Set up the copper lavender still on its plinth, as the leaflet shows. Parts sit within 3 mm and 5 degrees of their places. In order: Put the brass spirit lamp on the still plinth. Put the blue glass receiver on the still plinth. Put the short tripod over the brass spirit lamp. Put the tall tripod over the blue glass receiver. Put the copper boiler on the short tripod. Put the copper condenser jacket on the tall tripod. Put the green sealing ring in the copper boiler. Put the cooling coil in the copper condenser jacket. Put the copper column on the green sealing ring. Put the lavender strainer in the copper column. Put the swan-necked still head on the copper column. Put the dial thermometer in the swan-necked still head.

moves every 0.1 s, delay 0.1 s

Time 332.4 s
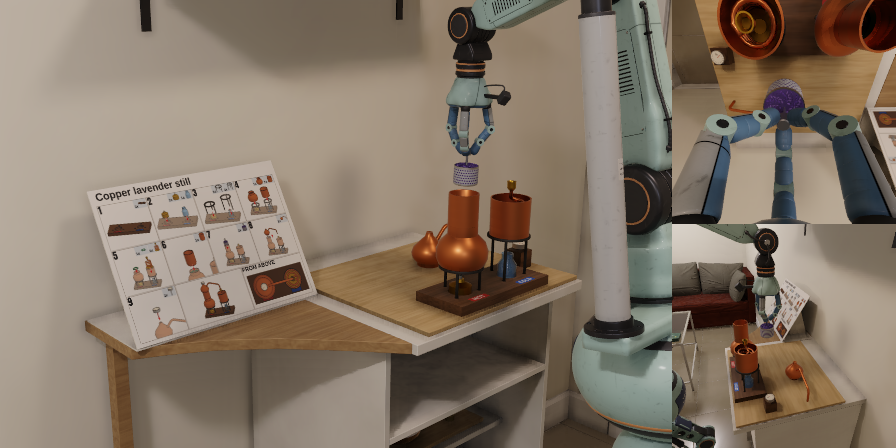C515 R569577696500600501402500482009t500487645i511506645m489506645e622491629

R489485452
R494490451
R497495453
R500503464
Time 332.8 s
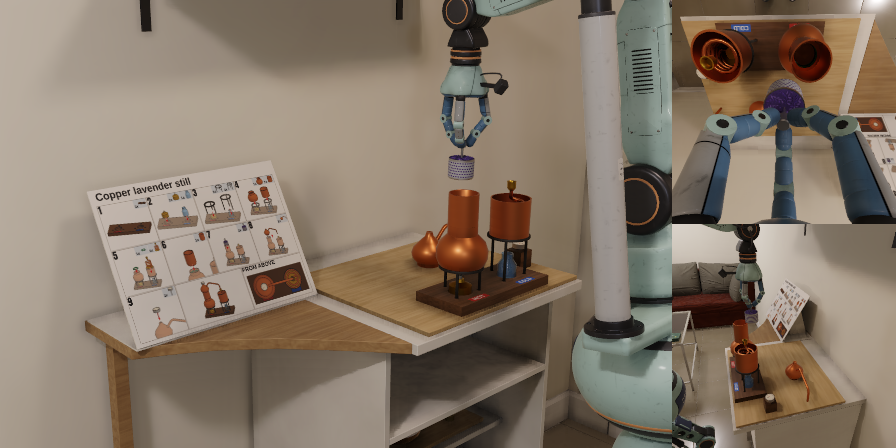C515 R564571675500600501402500482009t500487645i511506645m489506645e631489620

R501508477
R500506489
R500502496
hold
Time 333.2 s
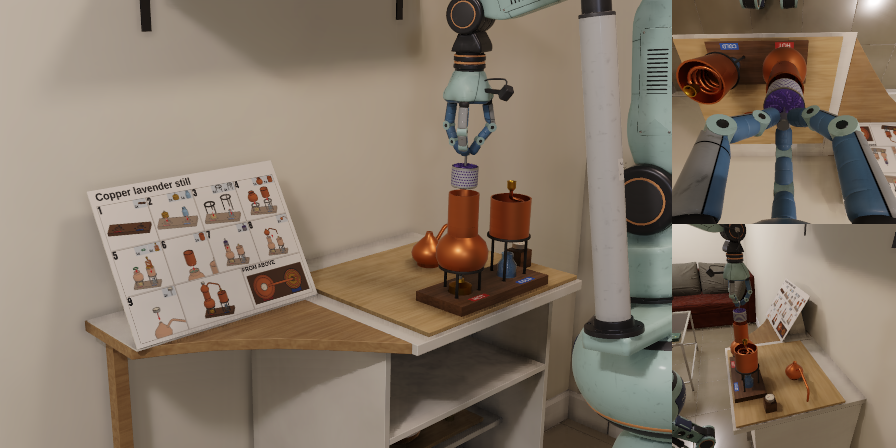C515 R564572667500600500402500482009t500487645i511506645m489506645e634489619

hold
R499504500500500499500
R498508500501500498500
R499509500
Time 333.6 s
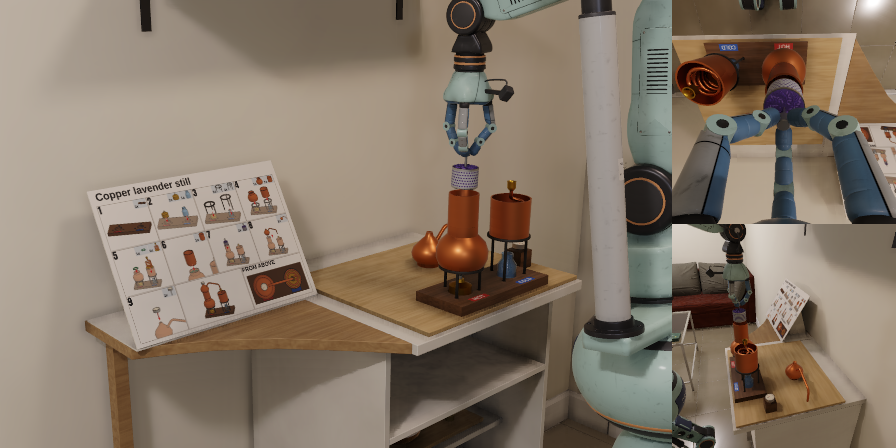C515 R564574666501600500402501482009t500487645i511506645m489506645e633489619

R500509500500500499500
R500512500m509497496
R500516500
R500518500
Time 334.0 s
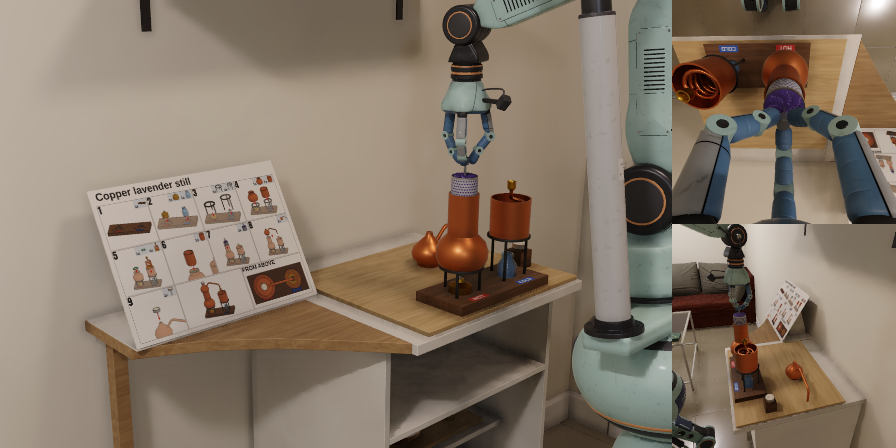C515 R564579666502600500402502482009t500487645i511506645m489506645e631489621

R500518500
R500519500
R500518500
R500512500
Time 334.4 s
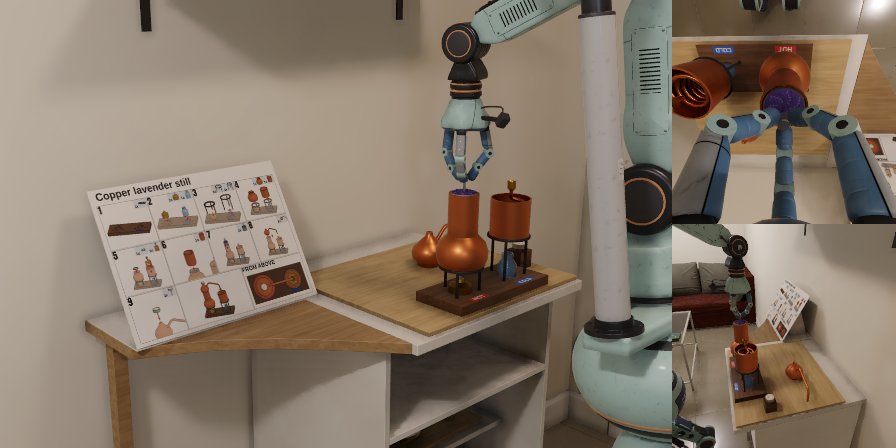C515 R564587666502600500402502482009t500487645i511506645m490506645e629490622

R500507500
hold
hold
hold
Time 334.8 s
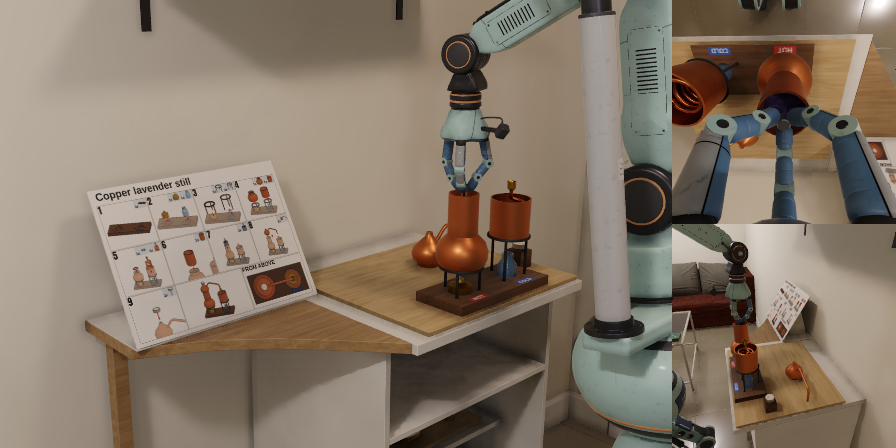C515 R564590666502600500402502482009t500487645i511506645m490506645e628490623

R500501500
Rt500505498i495497497m506497497
Rt500502499i498499499m502499499
Rt500499500i501501500m499501500
Rt500498500i501501500m498501500
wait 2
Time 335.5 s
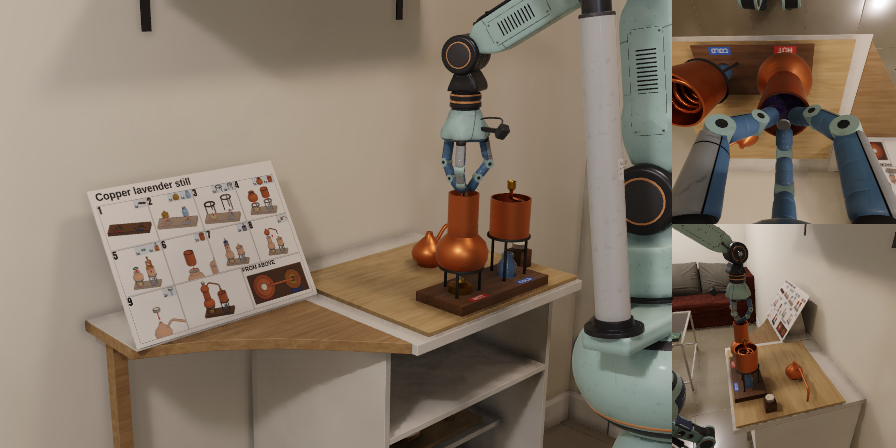C515 R564590666502600500402502482013t500485645i512507645m488508645e628490623

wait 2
R500491500t500487501i511506501m489506501
R499481503t500475501i523513501m478513501
R497481516500504500500t500466501i530517501m470517501
R495486532500508500500i524514501
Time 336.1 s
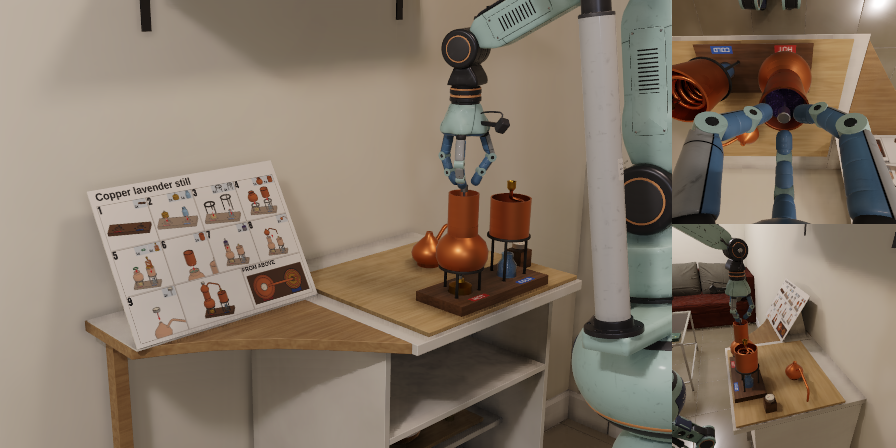C515 R563585668502600501401502483046t500467647i526515646m474515646e628490622

R492498542500512500500i514508500m486508500
R492509546501515500500
R492516546501516501500
R492519544501517501500
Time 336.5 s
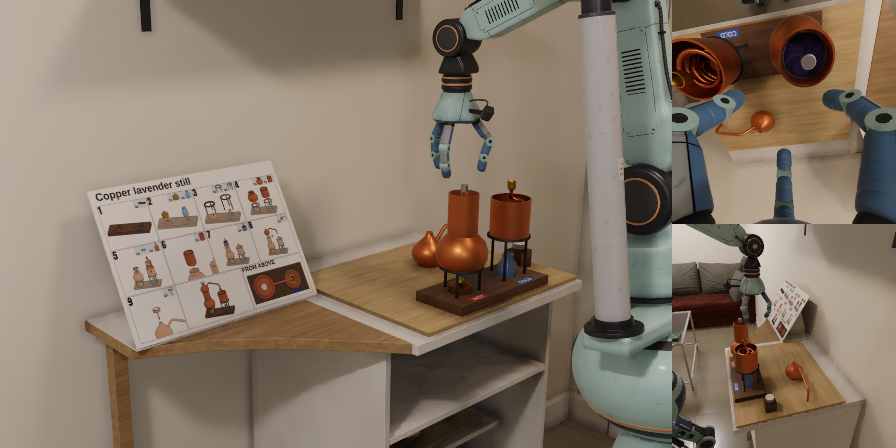C515 R561586686502600500400502502086t500449647i544526647m456525646e618492632

R493521541501517500500m499500500
R493523540501517500500
R493525539501517501500
R494528537501517501500
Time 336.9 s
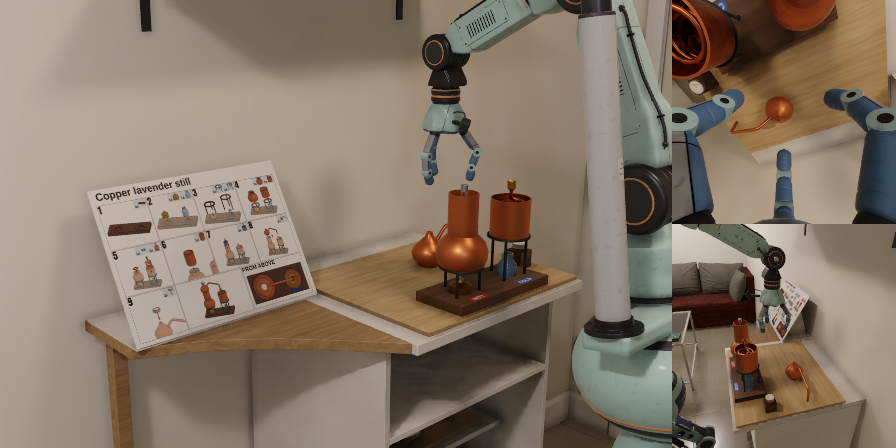C515 R558595705501600499404501528087t500448647i545526646m455526646e608499645

R494532536501517501500
R493535534501517500500
R494538529501515500500
R496540523501512501500
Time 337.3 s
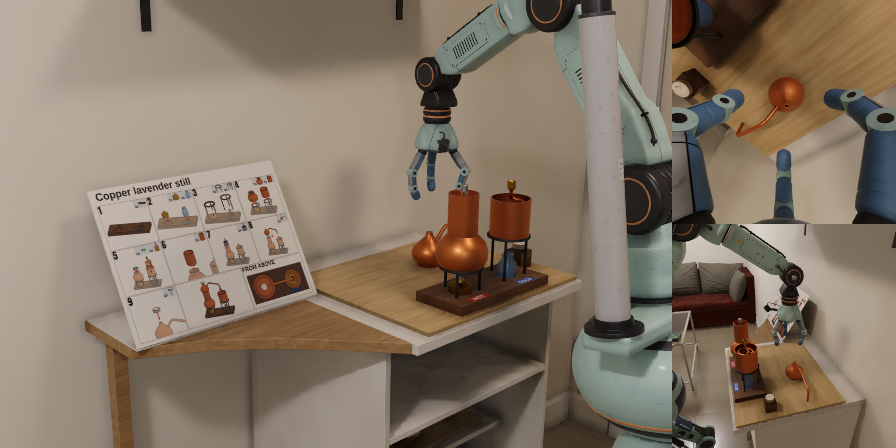C515 R556609720501600499414501551087t500448647i545526646m455525646e600508659

R498533514501509501500
R499525506501506501500
R499513501
R500504500
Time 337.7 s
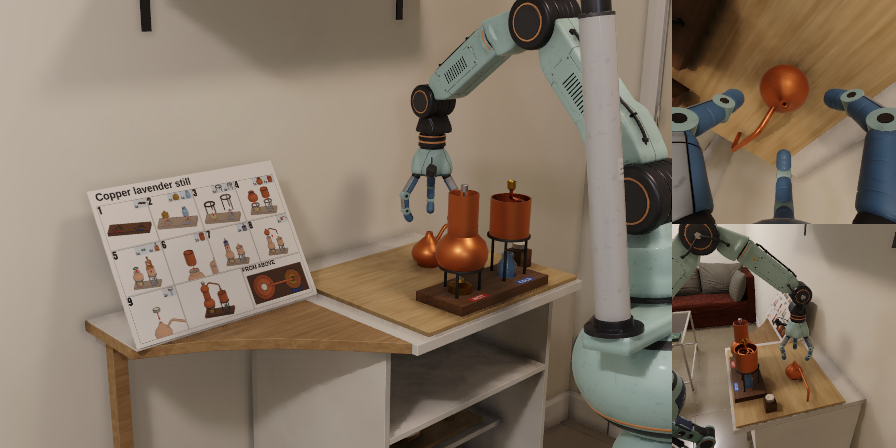C515 R555622725500600500421500561087t500448647i545526646m455525646e597513665

hold
hold
R500509500
R500518499
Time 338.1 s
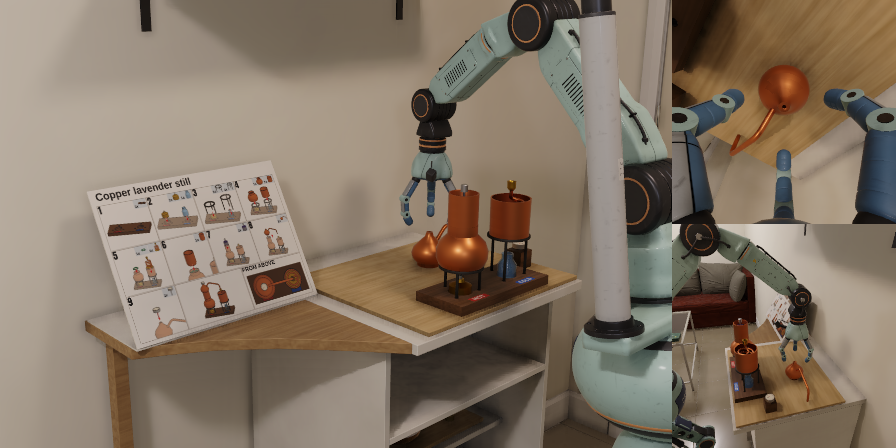C515 R555623726500600500421500561087t500448647i545526646m455525646e597514665

R500525499
R500529500
R500530500
R500527500t500501500i499499500m501500500
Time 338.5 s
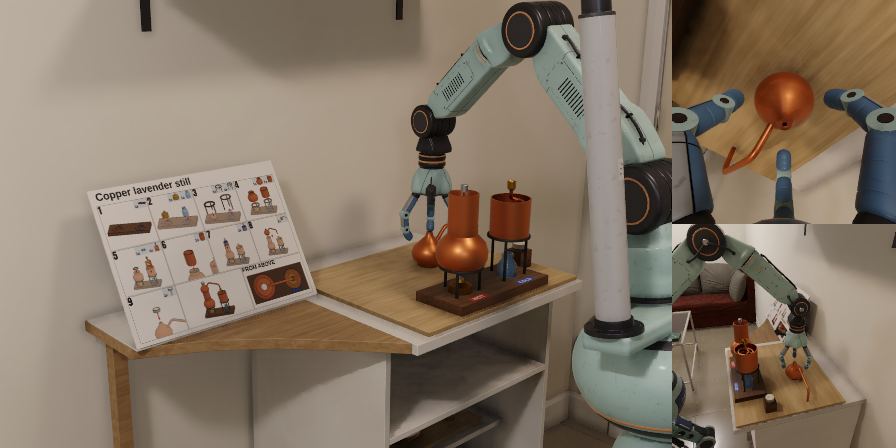C515 R555635725500600500421500561087t500448647i545526646m455525646e594519669

R500520500t500505500i494497500m506497500
R500514500t500501500i499500500m501500500
R500507500t500504500i495497500m505497500
Rt500499500i501500500m499500500
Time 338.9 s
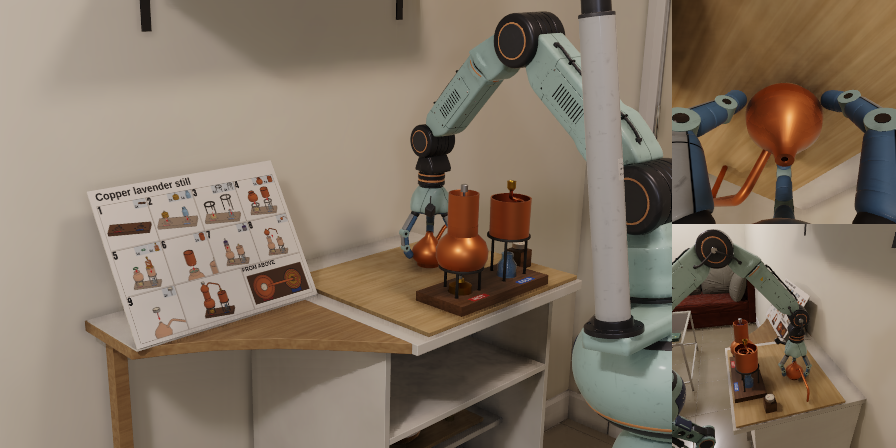C515 R555643725500600500421500561081t500451647i542524647m458524646e592522671

hold
Rt500505500i496497500m504498500
Rt500505500i496498500
Rt500505500i496498500
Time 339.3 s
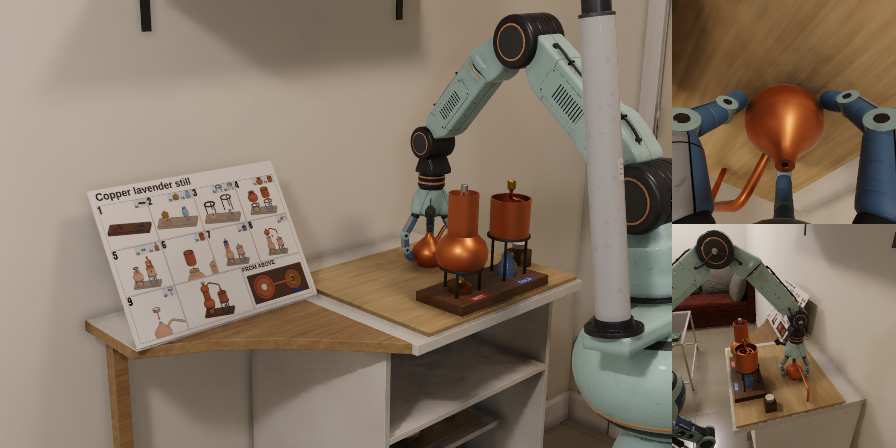C515 R555643725500600500421500561075t500455647i540523647m461523647e592522671

Rt500501500i499500500m501500500
Rt500504499i494497499m505497499
Rt500508498i490494498m510494498
Rt500510499i487493498m512493498
Rt500509499m512493498
Rt500508499i488493498
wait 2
R500489500
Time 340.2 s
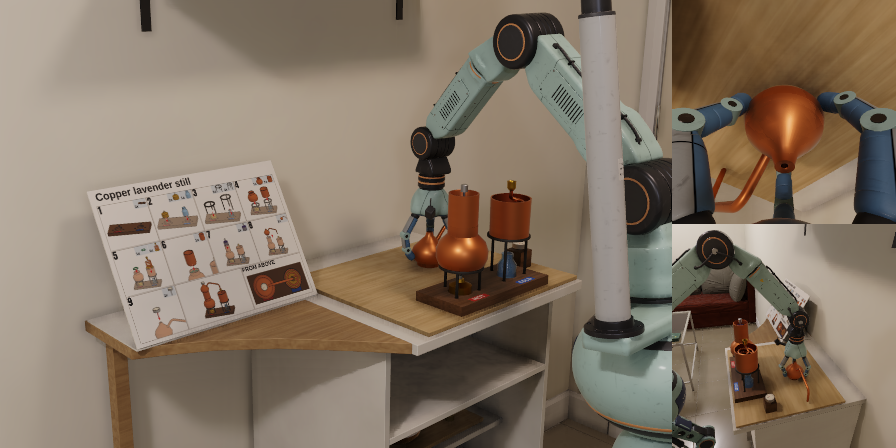C515 R555643725500600500421500561072t500456647i539522646m462522646e592522671

R500476499
R501464496
R502454494
R502450490
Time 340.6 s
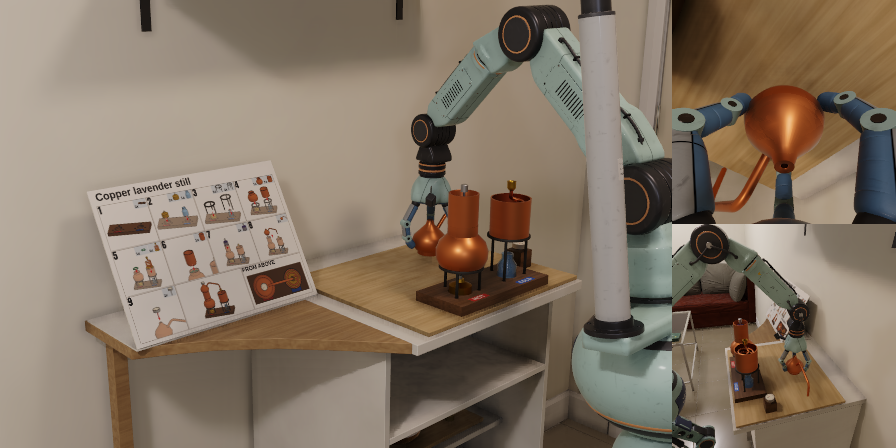C515 R556631724499600500421499561072t500456647i539522646m462522646e596514665

R502449486
R503452481
R505453476
R506456471
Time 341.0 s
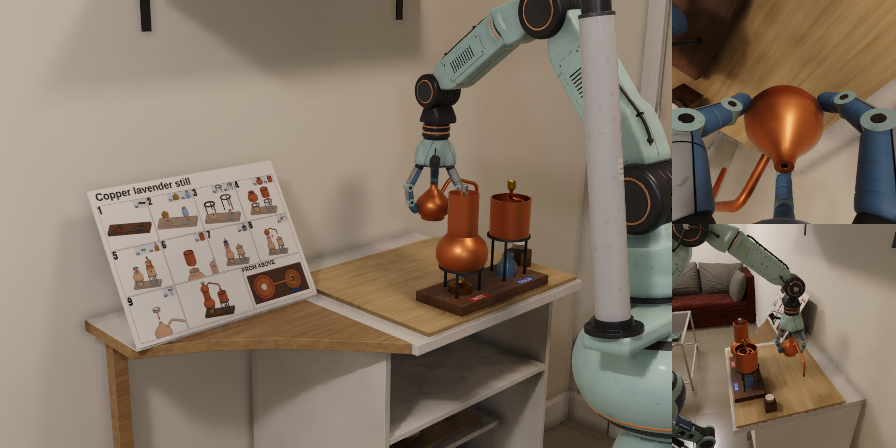C515 R557609717499600500421499561072t500456647i539522646m462522646e604503653

R506458467
R506462464
R507466461499501499500
R508469459
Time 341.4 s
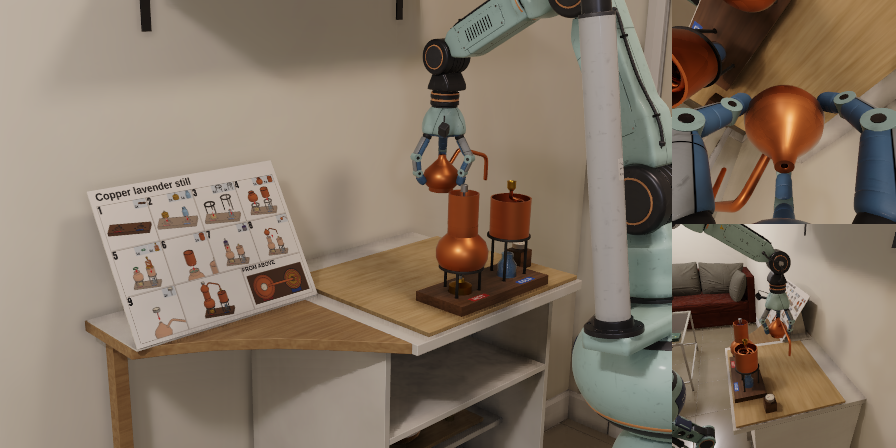C515 R559591702499600501421499561072t500456647i539522646m462522646e613495638

R508473456
R508477453m512495498
R508481451
R508489451
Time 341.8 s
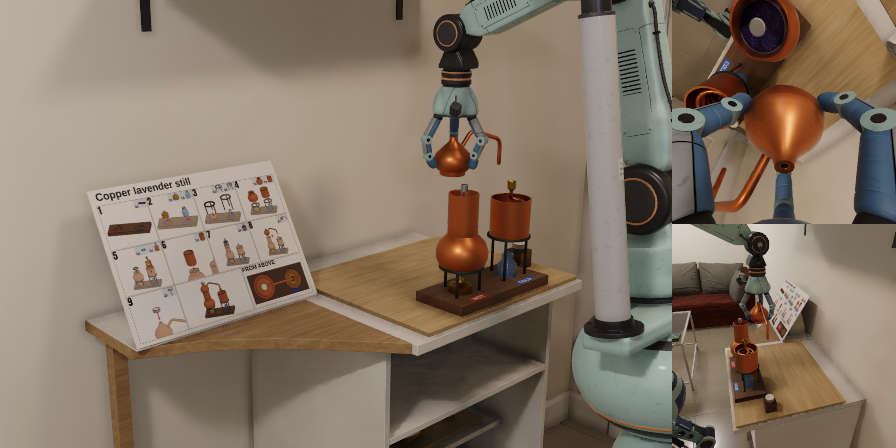C515 R562580682500600501422499562072t500456647i539522646m462522646e626490624

R508498456
R505510471
R502518489
R499514499
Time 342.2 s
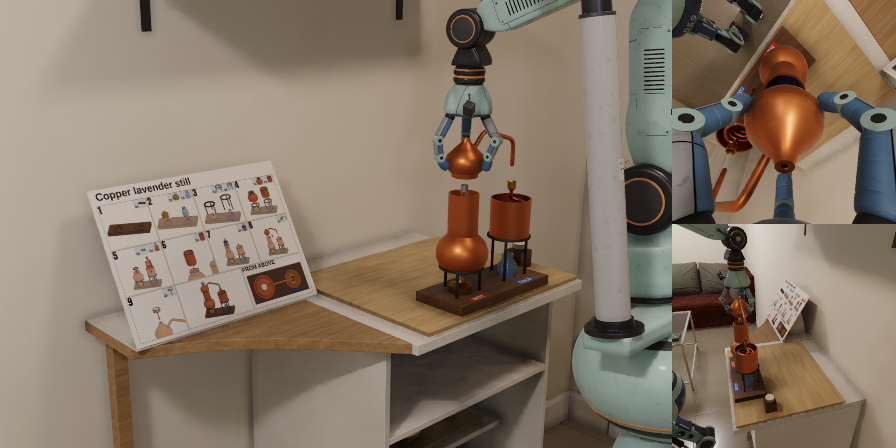C515 R564581667500600500422499562072t500456647i539522646m462522646e632489620

R499505500
hold
hold
R500504501501501500500
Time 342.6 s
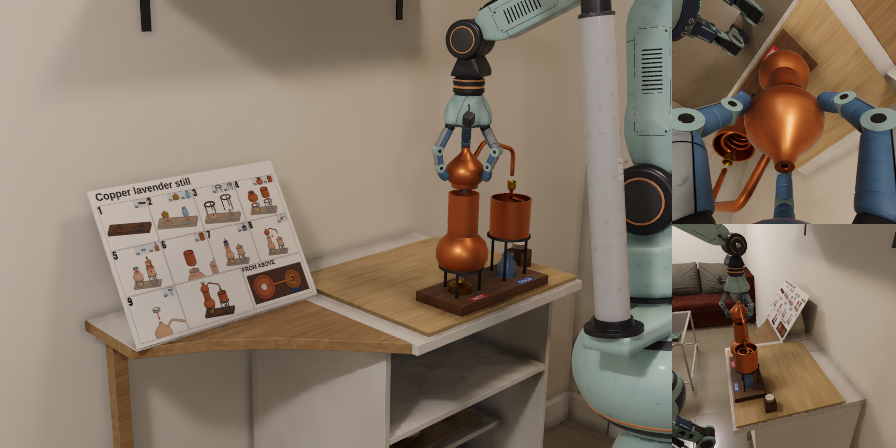C515 R564584666500600500421500562072t500456647i539522646m462522646e631489620

R500508501
R500508500
R500507500i487495498m511494498
R500507500
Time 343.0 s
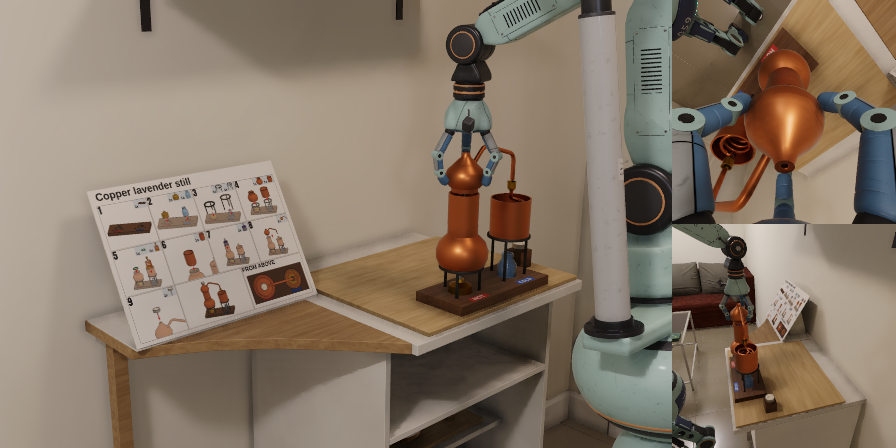C515 R564587667500600501422499563072t500456647i539522646m462522646e630489621

R500506500
R500503500
hold
hold
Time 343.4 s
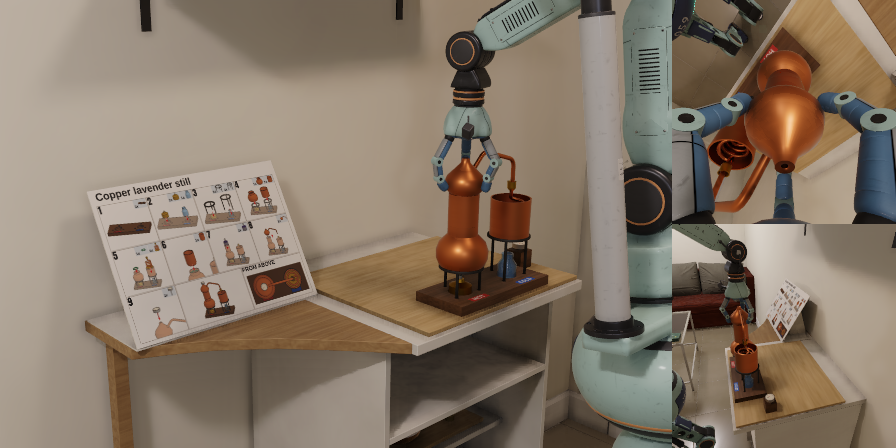C515 R564589667500600501422499563072t500457646i539523646m462522646e630489622

R500501501
R500503501t500506499i491495499m509495499
R500502501t500502500i497498500m503498500
Rt500499500i501501500m499501500
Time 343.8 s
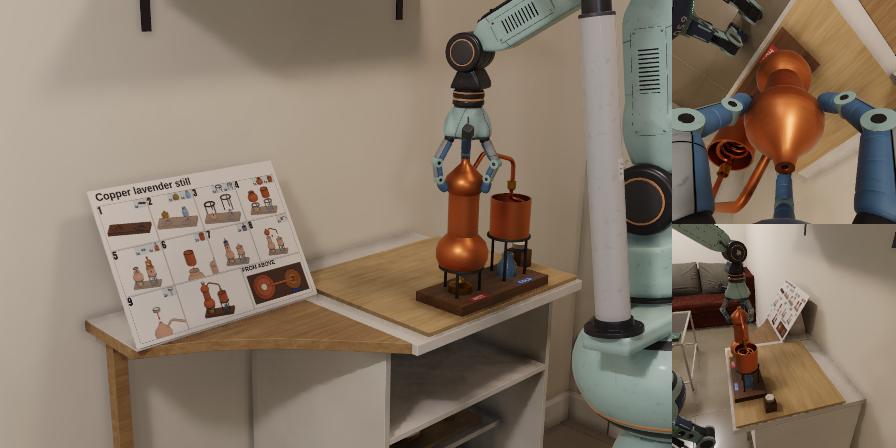C515 R564589667500600501422499563073t500456647i539523647m462522647e629489622

Rt500497500i503502500m497502500
Rt500495500i504503500m495503500
Rt500494500i504503500
Rt500496500i502501500
hold
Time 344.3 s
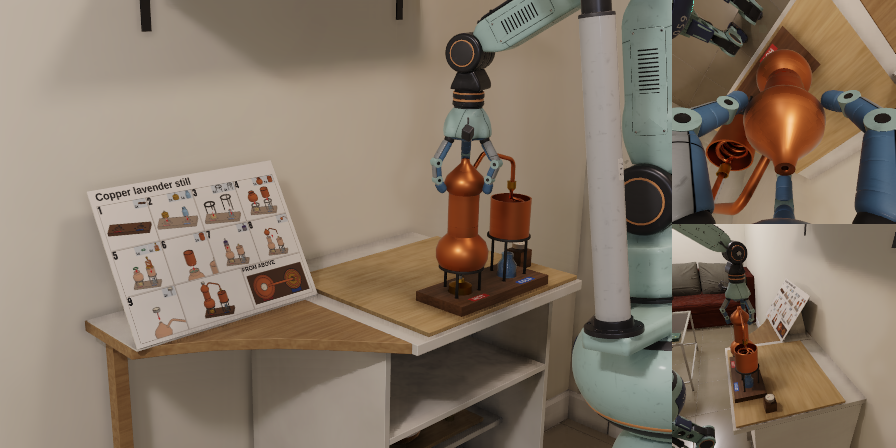C515 R564590667500600501422499563083t500451647i543525647m457525647e629489622

hold
hold
R500489500
R500476500
R500463500
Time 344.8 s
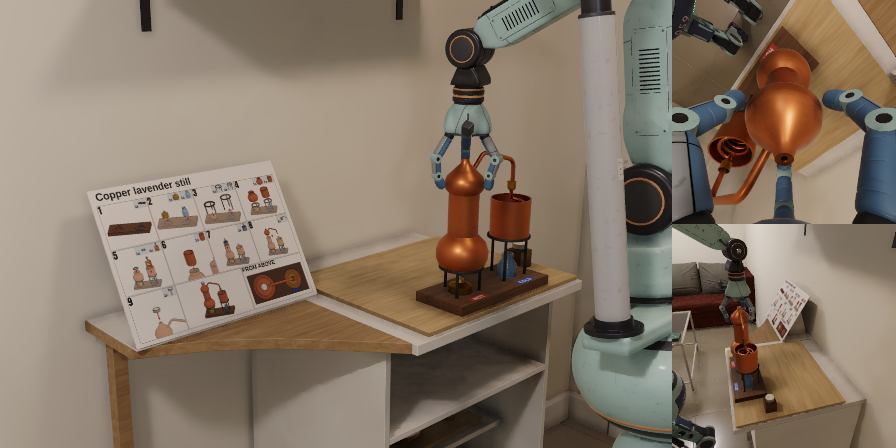C515 R564584667500600501422499563084t500450647i543525647m457525647e631489621

R502455502t500506500i495497500m505497500
R509458511500499500500t500512500i490494500m510494500
R517466523500498500500t500512500i490494500m510494500
R524480534500497500500t500512500i490494500m510494500
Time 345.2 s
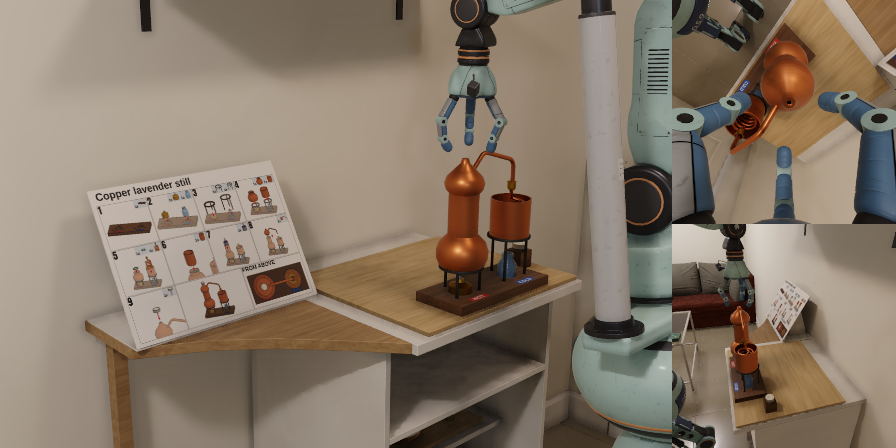C515 R568566672499600501421499561066t500460647i536521647m464521647e635489617

R528495541500496499500t500511500i490494500m510494500
R531505544500495499500t500504499i495497499m505497499
R531511543500495499500t500504500i497498500m503498500
R530518541501494499500i497498499m503498499
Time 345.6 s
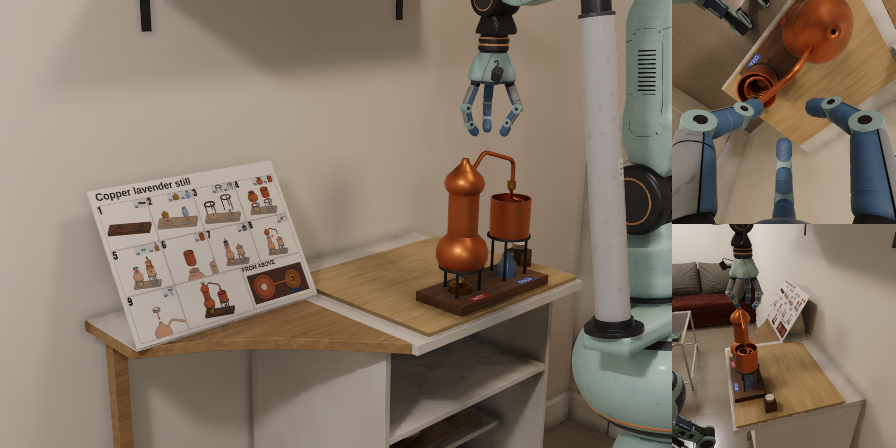C515 R582567690499600500417499556048t500468646i528516646m472516646e630489618

R528523540501494499500t500506499i493496498m507496498
R526528537501494499500t500501500i498499500m502499500
R525534535501493499500t500504499i495497499m505497499
R523539532501493499500t500498501i502501502m498501502
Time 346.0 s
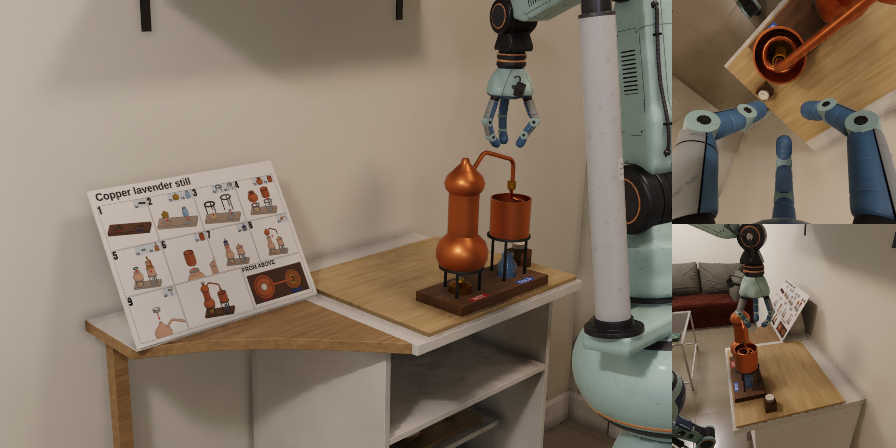C515 R594579706500600500412500547039t500472646i524514646m476514646e624491628

R520542529501494500500i502501501m498501501
R518545524501494500500
R516549520501494499500i501501500
R512551516501494499500
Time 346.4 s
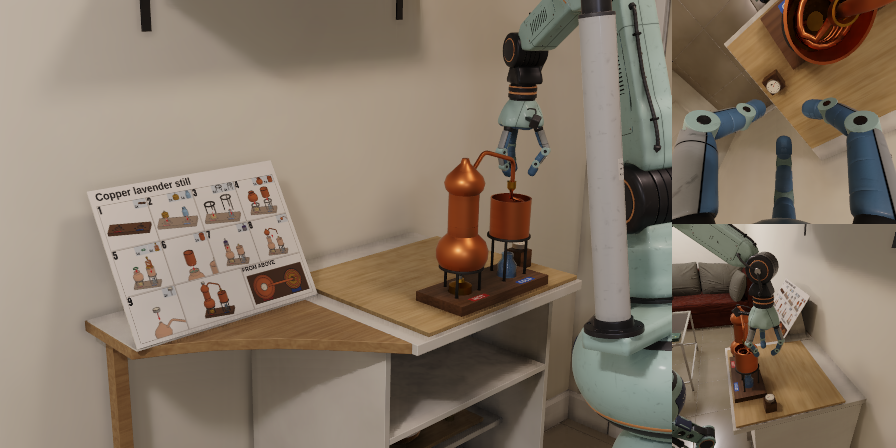C515 R603598717500600500408500539043t500471647i526515647m475515647e621494642

R509552513500495500500
R506553509500496500500
R504551506501496500500
R502543503501497500500
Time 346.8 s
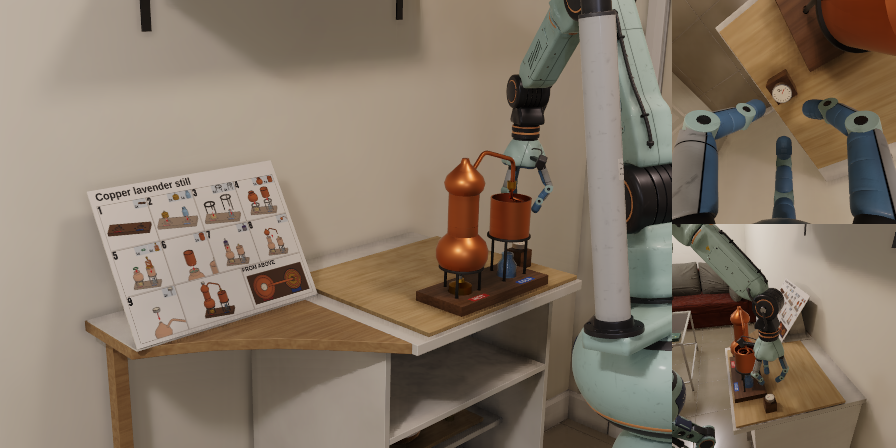C515 R606621722500600499405500532043t500470647i525515647m474515647e618501657

R501531500501498500500
R501517499
R500505500
R500501500
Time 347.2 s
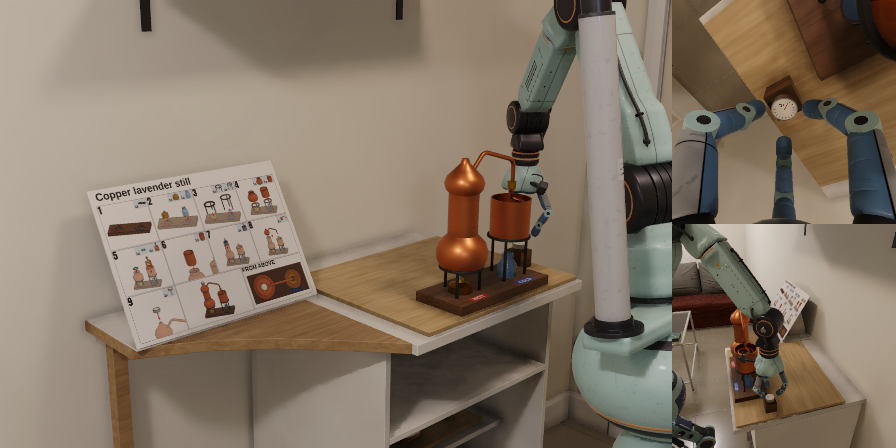C515 R606629722500600500405500530043t500470647i525515647m474515647e617504661

hold
R500502500
R500508501
R500516501t500501500
R500517501t500504499i495497499m505497499
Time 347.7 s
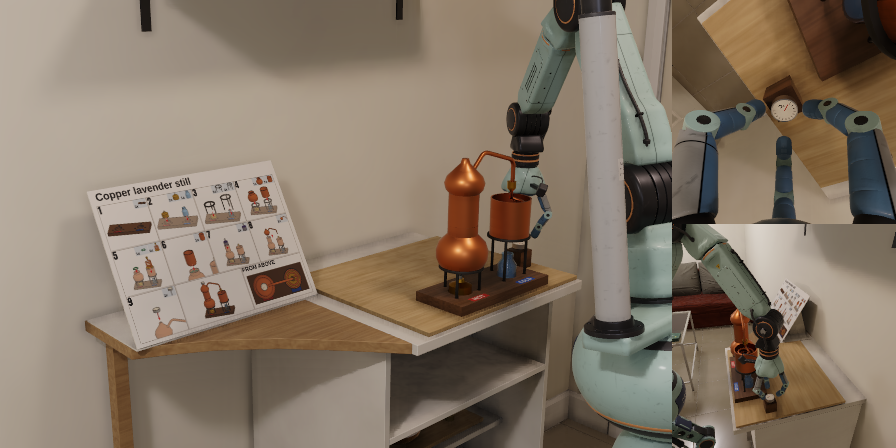C515 R606632722500600500405500530043t500470647i525515647m474515647e616506664

R500514500t500503500i498498500m503499500
R500507499t500503499i496498499m504498499
Rt500499500i501500500m499500500
R500500500t500500501i500500501m499500500
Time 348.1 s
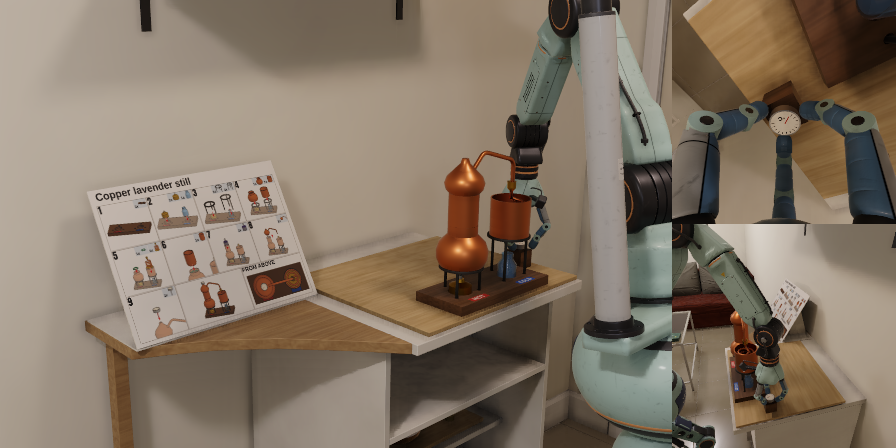C515 R606637722500600500405500530036t500474646i522513646m478513646e616507666

Rt500504501i497498501m503498501
hold
Rt500506500i495497500
Rt500505500i495497500m505497500
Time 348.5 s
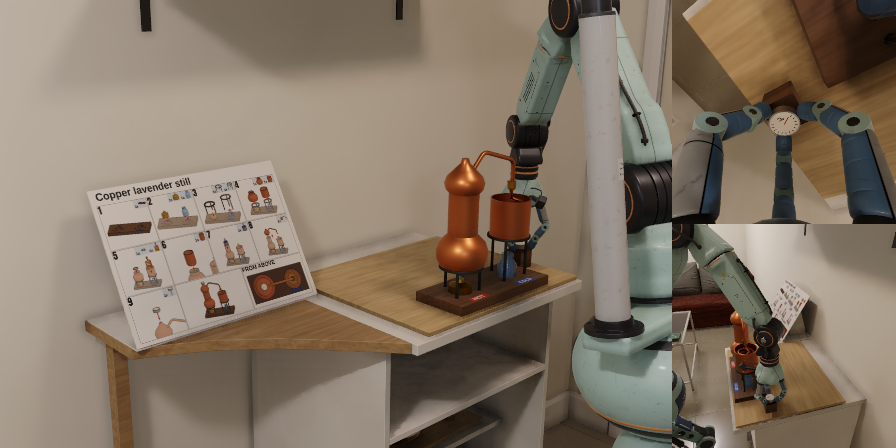C515 R606637722500600500405500530030t500478647i520511647m480512647e616507666

Rt500503498i496498498m504498498
Rt500506497i492496496m508496496
Rt500509496i488493494m512494494
Rt500509496
Rt500507497i491494496m509495496
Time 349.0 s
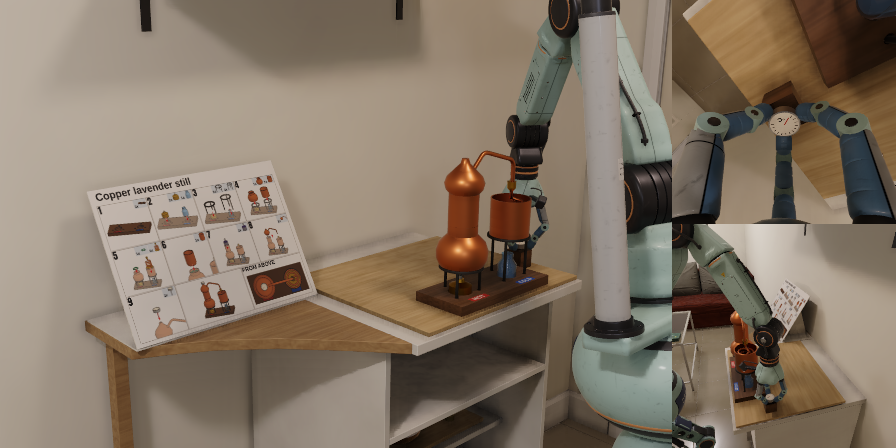C515 R606637722500600500405500530027t500479647i519511647m481511646e616507666

Rt500506498i492495497m508496497
hold
hold
R500490500i492495496
R500477500
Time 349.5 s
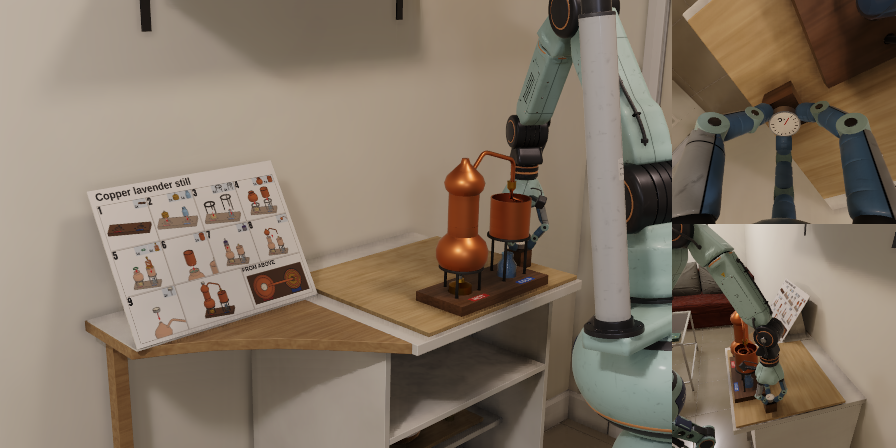C515 R606636722500600500405500530028t500479647i519511647m481511647e616506665

R499464499
R497455498
R492451496
R487451493t500507497i491494496m510495496
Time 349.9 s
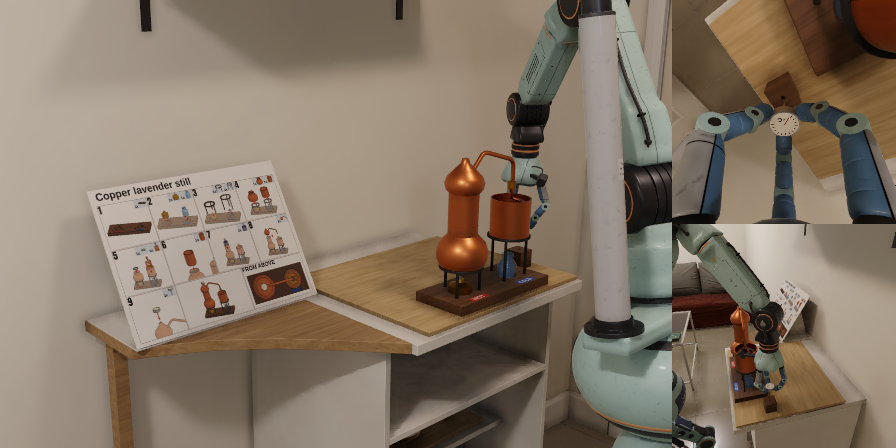C515 R605619721500600501405499530027t500479647i519511647m481511647e618499653

R483454489t500508496i490494495m511494495
R479456485i489493495
R476458482
R474459479t500508497
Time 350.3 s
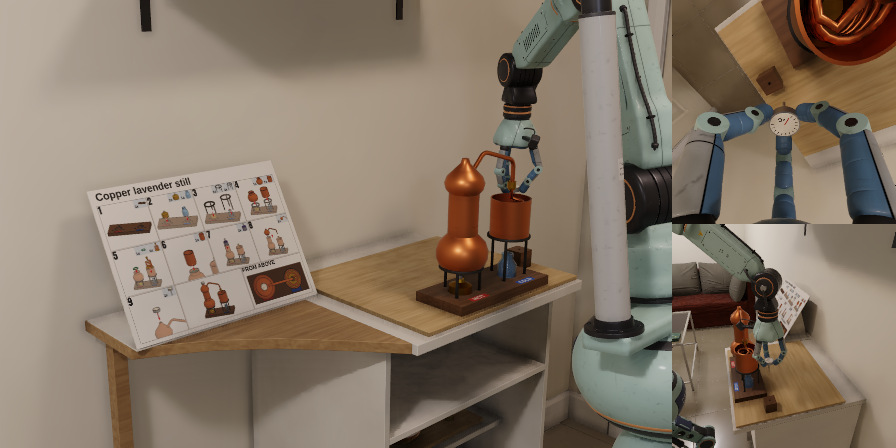C515 R597598716500600501405500531027t500479646i519511646m481511646e620494640

R474463476
R474465474
R473466471499499500500
R473469468
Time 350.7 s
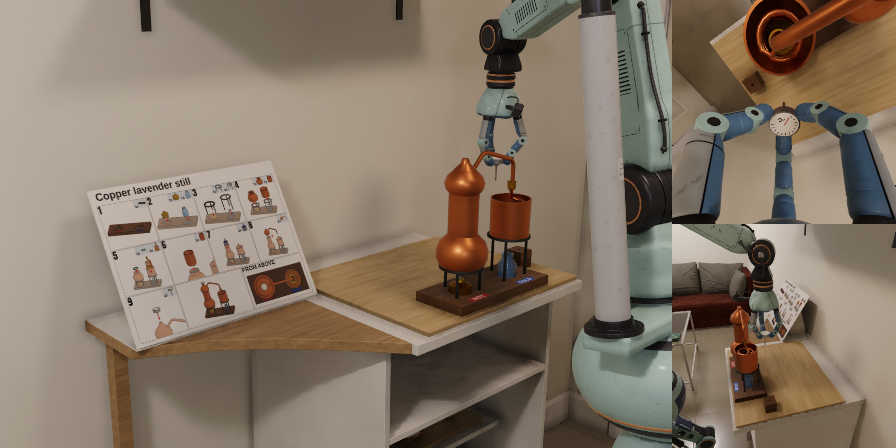C515 R585582705500600501405500530027t500479646i519511646m481511646e623491630

R474470465
R476472462
R478475460
R479478458
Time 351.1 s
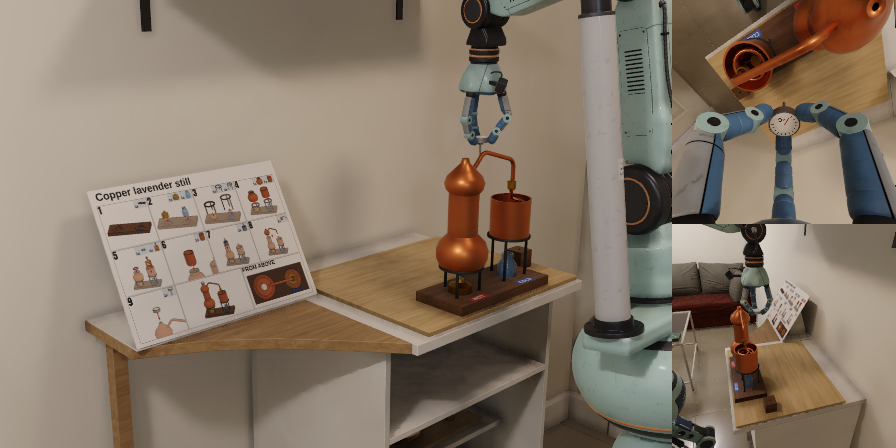C515 R573569690500600501405500530027t500479646i519511646m481511646e628489621

R481481457
R484485457
R490494466
R494502476
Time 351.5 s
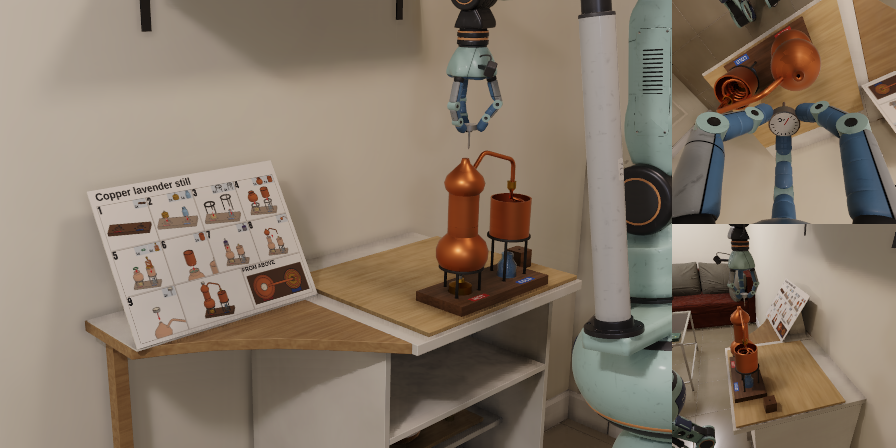C515 R565561671500600501405500530027t500479646i519511646m481511646e635489618

R497503488
R499501497t500505498i493495497m508497497
hold
hold
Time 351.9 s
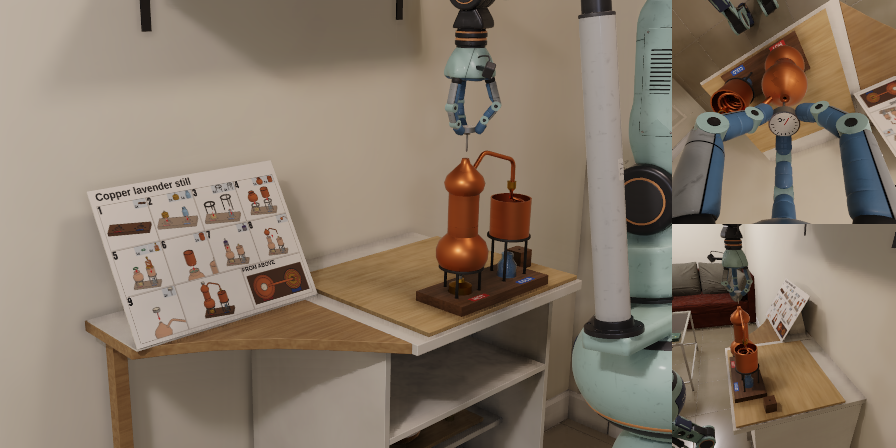C515 R564562667500600500405500530027t500479646i519511647m481511646e636489617

R499504500499498500500
R499508499500496501500
R500509500500497501500
R500509500
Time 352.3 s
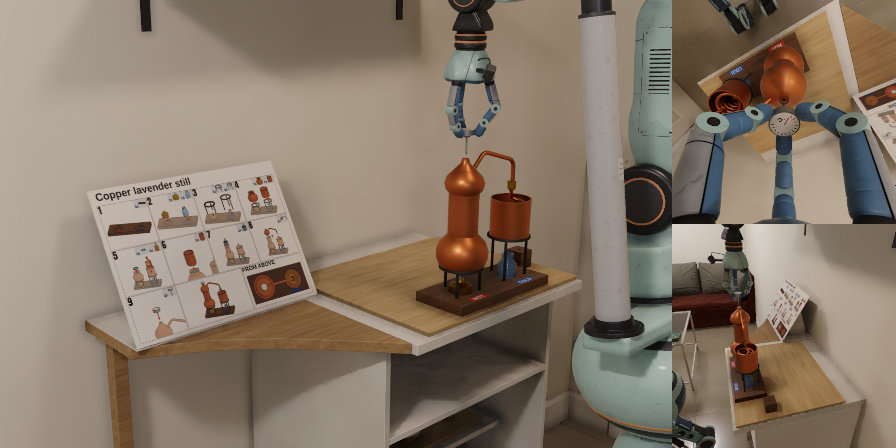C515 R564564667499600500404499526027t500479646i519511647m481511646e636489617

R500511500
R500513500
R500513500
R500513500
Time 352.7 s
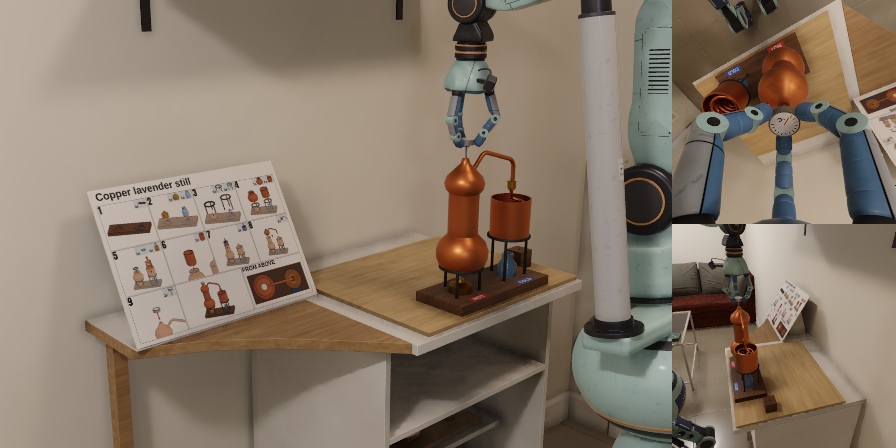C515 R564569667499600500403499526027t500479646i519511647m481511646e635489618

R500510499
R500506500
R500503500
hold
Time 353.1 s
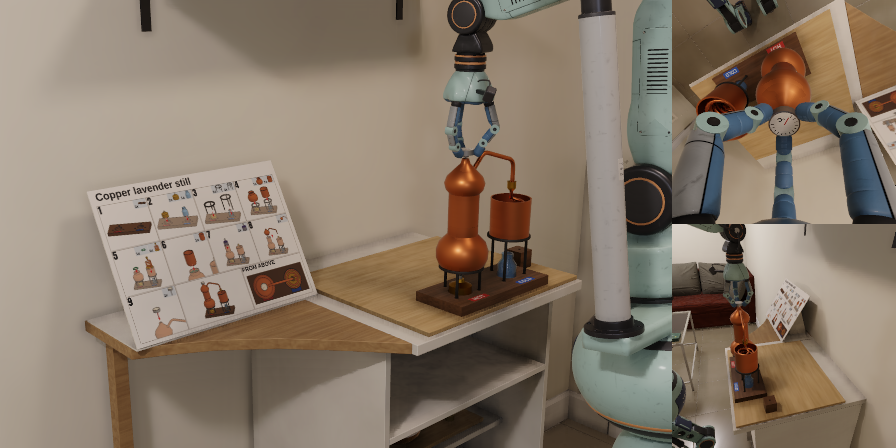C515 R564573667499600500403499526027t500479646i519511647m481511646e634489618

hold
R500502500
R499503500t500504498i494497497m506497497
Rt500501499i498499499m502499499
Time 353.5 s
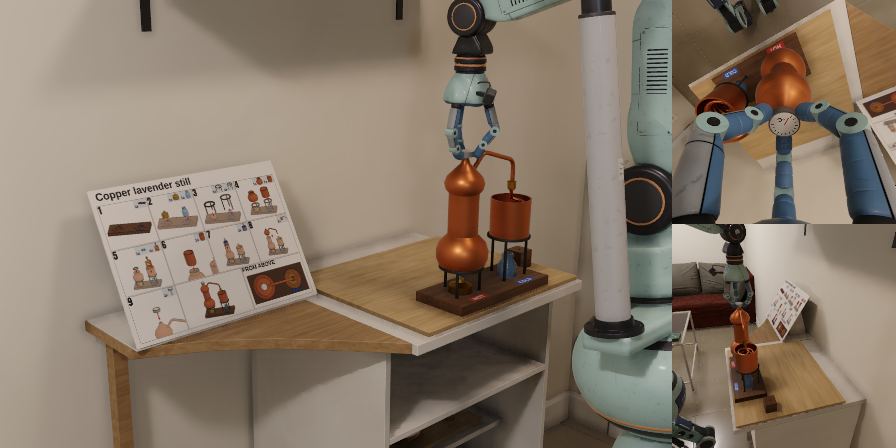C515 R564574667499600500403499526028t500478646i519511646m481511646e634489619

Rt500499500i501501500m499501500
Rt500497500i503502500m497502500
Rt500496500i504502500m496503500
Rm497502500
Ri502501500
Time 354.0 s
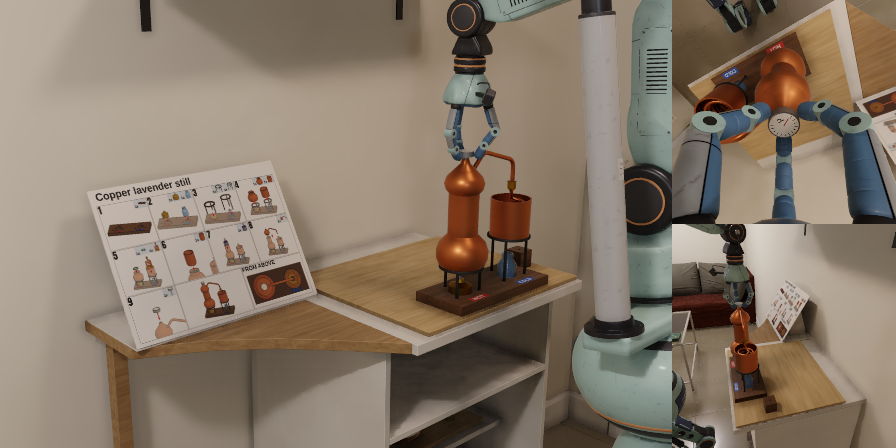C515 R564574667499600500403499526035t500475646i522512646m478513646e634489619

Rt500499500i501501500
Rm499500500
Rt500499500
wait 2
R500490500t500488500i511506500m489506500
R502479498t500479500i518511500m482511500
